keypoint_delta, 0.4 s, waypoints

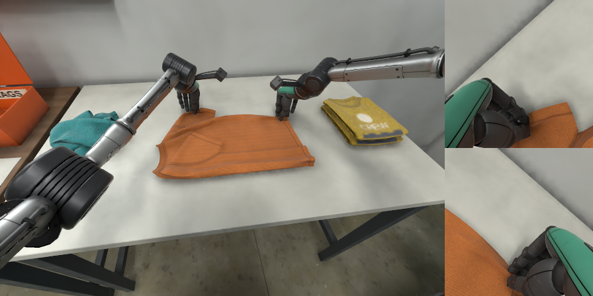R 205 406 524, -1 100 -1, -14 1 99, 0, tips 15 36 126, 21 51 126, 4 49 126, -13 47 122, -28 49 110. L -91 406 552, 0 100 0, 7 0 -100, 0, tips 15 -39 126, 22 -52 126, 4 -49 126, -12 -47 122, -27 -49 110. Base. Head -4 36. Camera 422, 1 74 67, 100 -1 0

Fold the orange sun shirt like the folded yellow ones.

R501505500500501495499501504t505544477i498480490m501490494r500500500l500500500 L500506500500500495499500504t506455477i497524489m501513493r500500500l500500500 B500500500
